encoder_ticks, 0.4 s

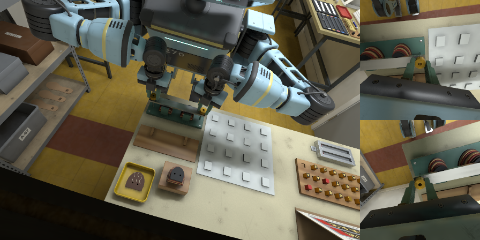R joints 137 27 -96 130 -79 82 103, 343 -73 81, -1 0 -100, 1 100 0, 25. L joints 123 40 -82 137 96 -96 -101, 343 139 83, 1 2 -100, 31 95 2, 25. Torso joints 325. Base. Camera 794 61 650, -55 0 -84, -23 96 15
3611,2356,952,3532,1146,2980,3216,25,3453,2502,1113,3606,3145,954,903,25,325,0,0,2048

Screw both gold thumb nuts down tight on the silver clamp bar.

3649,2352,915,3532,1159,2943,3762,35,3429,2496,1132,3603,3141,938,344,35,326,0,0,2048
